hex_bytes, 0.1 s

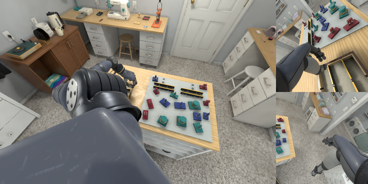R 447 237 37, 0 100 0, 88 0 47, 96, tips 15 -12 123, 21 106 124, 4 106 125, -13 107 122, -28 104 102. L -56 629 509, 0 100 -1, -99 0 10, 13, tips 15 -32 124, 23 -60 125, 7 -61 125, -10 -40 66, -21 -39 59. Base. Head 62 54. Camera 1574, 0 81 58, 100 0 0

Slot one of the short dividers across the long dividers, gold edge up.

8008008008008008000008008008008008008008008008008008008008008008007F577A7FC7FB8116BFDC0800800800800800800800800800800800800800800800800800800800800
